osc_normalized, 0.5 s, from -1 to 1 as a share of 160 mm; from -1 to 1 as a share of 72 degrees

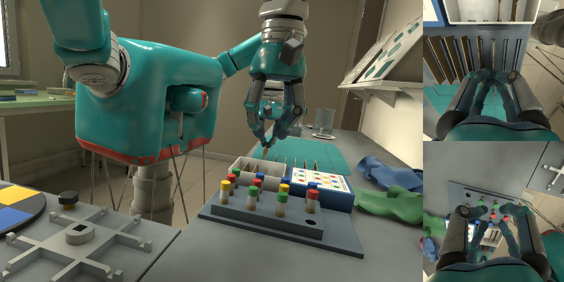R 415 -248 186, 0 0 -100, -92 39 0, 31, tips 0 -22 123, 22 0 123, 0 22 123, -22 0 123. L 334 102 88, 0 2 -100, -61 -79 -1, 1, tips 0 7 123, 7 0 123, 0 -7 123, -7 0 123. Base. Camera 508 -655 250, -42 88 -22, 89 44 8

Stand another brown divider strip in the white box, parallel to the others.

[0.000, 0.000, 0.000, 0.000, 0.000, 0.000, 0.51, 0.000, 0.000, 0.000, 0.000, 0.000, 0.000, 0.000, 0.000, 0.000, 0.000, 0.000, 0.000, 0.126, -0.554, 0.116, -0.001, 0.000, 0.109, 1.00, 0.000, 0.000, 0.000, 0.000, 0.000, 0.000, 0.000, 0.000, 0.000, 0.000, 0.000, 0.000, 0.000, 0.000, 0.000]
